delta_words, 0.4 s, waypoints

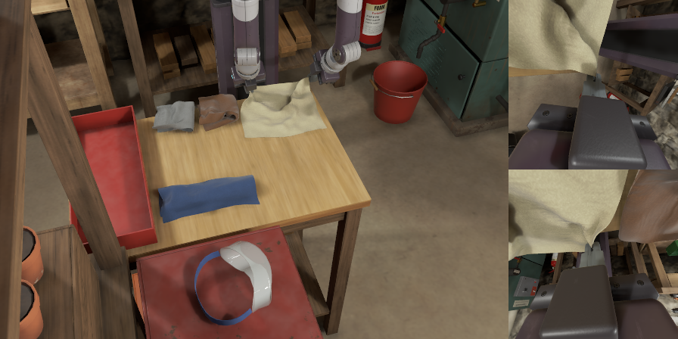R -45 1044 1307, -1 89 46, -98 9 -19, 3. L 158 1041 1347, -34 79 51, -19 -59 79, 2. Base. Camera 1874, -2 74 68, 100 3 0

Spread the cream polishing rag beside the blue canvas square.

R up 4 away 2 tipaway 0 open 17 L right 2 away 4 tipaway 0 open 18 B501500500
